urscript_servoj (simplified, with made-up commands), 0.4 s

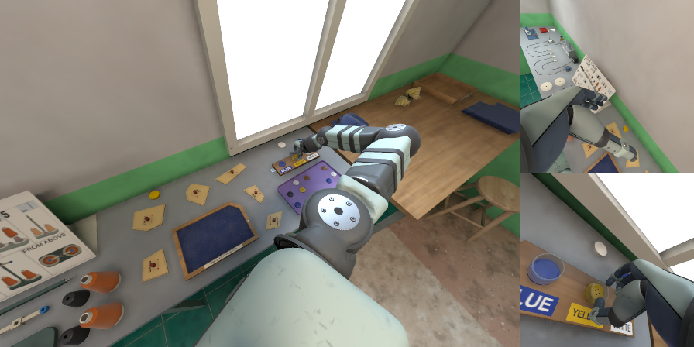R joints 83 100 64 91 24 18 -63, 338 -633 45, -1 0 -100, 75 -66 0, 15, tips 14 19 91, 15 57 92, 5 36 55, -8 35 49. L joints 166 29 70 90 79 -29 53, 468 123 626, 48 -68 -56, -56 -73 40, 81, tips 13 10 103, 18 -89 104, 3 -89 105, -11 -90 102. Torso joints 783. Base. Head -50 54. Camera 100 -59 706, 38 -45 -81, -77 -64 0
right: servoj([1.4456, 1.7522, 1.1127, 1.5843, 0.4248, 0.3105, -1.1076])
right: rq_move(208)
right: set_thumb([0.014, 0.019, 0.091])
right: set_index([0.015, 0.057, 0.092])
right: set_middle([0.005, 0.036, 0.055])
right: set_ring([-0.008, 0.035, 0.049])
left: servoj([2.8944, 0.5102, 1.2187, 1.5764, 1.3873, -0.5016, 0.9296])
left: rq_move(0)
left: set_thumb([0.013, 0.010, 0.103])
left: set_index([0.018, -0.089, 0.104])
left: set_middle([0.003, -0.089, 0.105])
left: set_ring([-0.011, -0.090, 0.102])
set_torso([0.783])
set_base([0.000, 0.000, 0.0000])
set_head([-0.8735, 0.9420])

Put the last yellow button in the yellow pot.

right: servoj([1.4218, 1.9590, 1.0941, 1.9253, 0.3940, 0.4956, -1.1107])
right: rq_move(172)
right: set_thumb([0.013, 0.012, 0.091])
right: set_index([0.013, 0.066, 0.091])
right: set_middle([0.005, 0.036, 0.061])
right: set_ring([-0.008, 0.034, 0.055])
set_base([0.000, 0.000, -0.0001])
